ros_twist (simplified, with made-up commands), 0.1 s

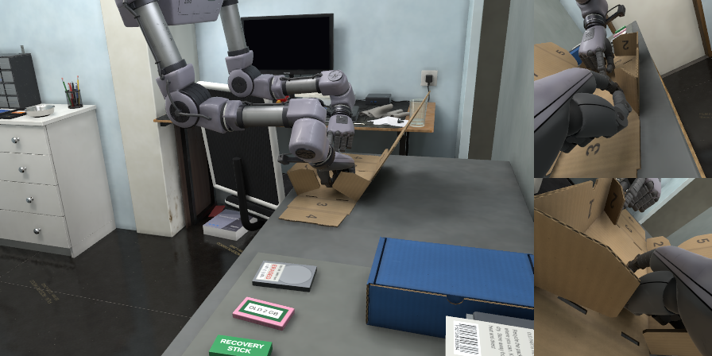R 473 -84 843, 19 13 -97, 10 98 15, 0, tips 33 78 95, 26 110 122, 5 40 64, -11 38 59, -27 36 54. L 397 141 858, -4 -27 -96, -27 93 -26, 0, tips 33 -78 95, 27 -111 121, 5 -40 64, -11 -38 59, -27 -36 54. Base. Camera 749 -1154 1297, -37 86 -34, 92 38 -5

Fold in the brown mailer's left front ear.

right_twist: {linear: {x: 0.000, y: 0.000, z: 0.000}, angular: {x: 0.00, y: 0.00, z: 0.00}}
right_gripper: {position: 0.000}
right_thumb: {thumb_x: 0.000, thumb_y: 0.000, thumb_z: 0.000}
right_index: {index_x: 0.000, index_y: 0.000, index_z: 0.000}
right_middle: {middle_x: 0.000, middle_y: 0.000, middle_z: 0.000}
right_ring: {ring_x: 0.000, ring_y: 0.000, ring_z: 0.000}
right_little: {little_x: 0.000, little_y: 0.000, little_z: 0.000}
left_twist: {linear: {x: -0.009, y: -0.010, z: -0.002}, angular: {x: -0.05, y: 0.08, z: -0.04}}
left_gripper: {position: 0.000}
left_thumb: {thumb_x: 0.000, thumb_y: 0.000, thumb_z: 0.000}
left_index: {index_x: 0.000, index_y: 0.000, index_z: 0.000}
left_middle: {middle_x: 0.000, middle_y: 0.000, middle_z: 0.000}
left_ring: {ring_x: 0.000, ring_y: 0.000, ring_z: 0.000}
left_little: {little_x: 0.000, little_y: 0.000, little_z: 0.000}
cmd_vel: {linear: {x: 0.000, y: 0.000}, angular: {z: 0.00}}
